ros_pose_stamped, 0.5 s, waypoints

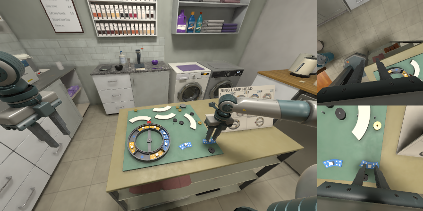R 440 -431 884, 0 0 -100, -15 -99 0, 32. L 471 272 1091, 0 0 -100, 94 -34 0, 44. Base. Camera 139 -23 1426, 78 -21 -60, -26 -97 0
right_pose: {position: {x: 0.4404, y: -0.4307, z: 0.8841}, orientation: {x: -0.997, y: 0.077, z: 0.000, w: 0.000}}
right_gripper: {position: 0.0321}
left_pose: {position: {x: 0.4711, y: 0.2716, z: 1.0909}, orientation: {x: -0.818, y: -0.575, z: -0.001, w: 0.000}}
left_gripper: {position: 0.0438}
base: {forward: 0.0000, left: 0.0000, turn_left: 0.000}

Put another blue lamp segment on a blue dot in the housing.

right_pose: {position: {x: 0.4408, y: -0.4288, z: 0.8674}, orientation: {x: -0.997, y: 0.077, z: 0.000, w: 0.000}}
left_pose: {position: {x: 0.4710, y: 0.2719, z: 1.0908}, orientation: {x: -0.818, y: -0.575, z: -0.001, w: 0.000}}
